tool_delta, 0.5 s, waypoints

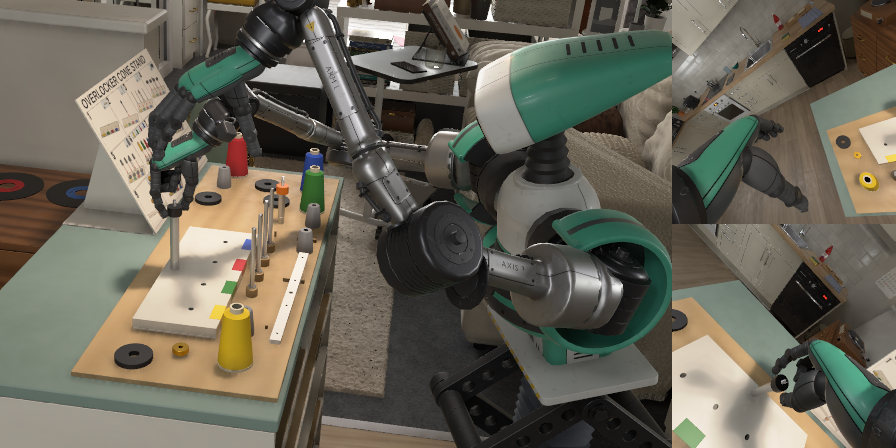R -233 615 1328, 0 100 -1, -99 0 -13, 9, tips 0 30 124, 30 62 126, 7 45 69, -10 41 62, -22 40 56. L -132 376 997, 0 100 0, 99 0 15, 96, tips 15 12 123, 21 -106 124, 4 -106 125, -13 -107 122, -28 -104 102. Base. Camera 1627, 3 43 90, 100 -8 0

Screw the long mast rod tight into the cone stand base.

R500500500500500500492t517516498i492482494m500500500r500500500l500500500 B500500500
